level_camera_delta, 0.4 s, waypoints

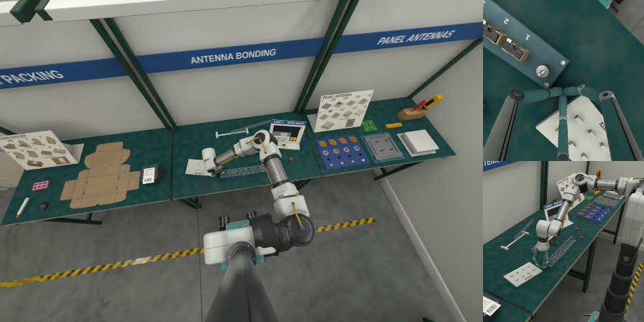R -195 1149 428, 0 100 0, -96 0 -28, 2, tips 0 -8 199, 6 3 199, -7 3 199. Base. Camera 1160, 0 91 41, 100 0 0

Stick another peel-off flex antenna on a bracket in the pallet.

R500502481500493500503t500499500i502501501m499501501 B500500500
